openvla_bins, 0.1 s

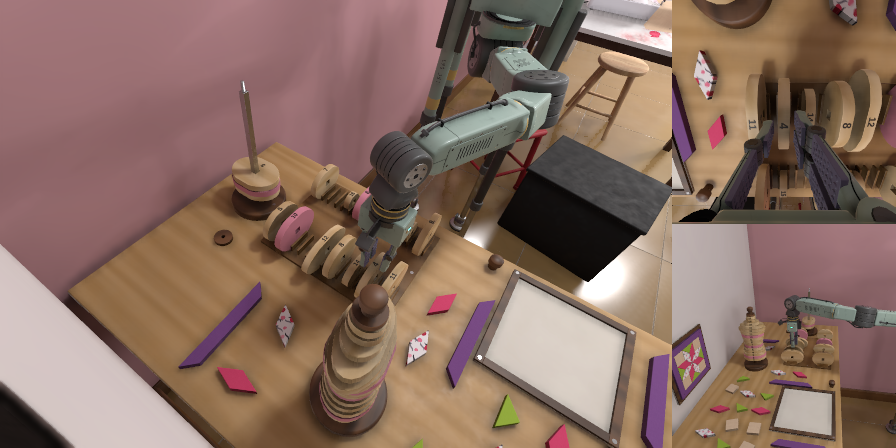R 81 68 722, -6 65 76, -82 -47 34, 25. Base. Camera 695, 6 -65 -76

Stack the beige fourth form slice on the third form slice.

128 131 132 128 128 128 54 128 128 128
